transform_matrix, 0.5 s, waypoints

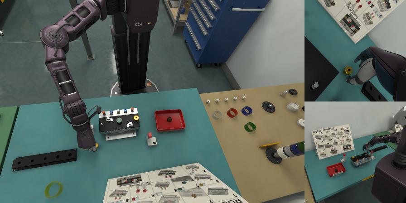R 589 -397 50, 0 1 -100, 100 -2 0, 30, tips 12 10 104, 12 68 105, 5 37 62, -8 34 55, -17 33 50. Base. Camera 831 -291 749, -45 28 -85, 37 92 10
matrix: 0.021 1.000 -0.001 0.589 1.000 -0.021 0.005 -0.397 0.005 -0.001 -1.000 0.050; gripper: 0.030; thumb: 0.012 0.010 0.104; index: 0.012 0.068 0.105; middle: 0.005 0.037 0.062; ring: -0.008 0.034 0.055; little: -0.017 0.033 0.050
base: 0.000 0.000 0.000

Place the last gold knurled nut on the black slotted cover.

matrix: 0.022 1.000 0.000 0.589 1.000 -0.022 0.005 -0.397 0.005 -0.001 -1.000 0.026; gripper: 0.018; thumb: 0.012 0.018 0.104; index: 0.013 0.059 0.105; little: -0.018 0.033 0.048
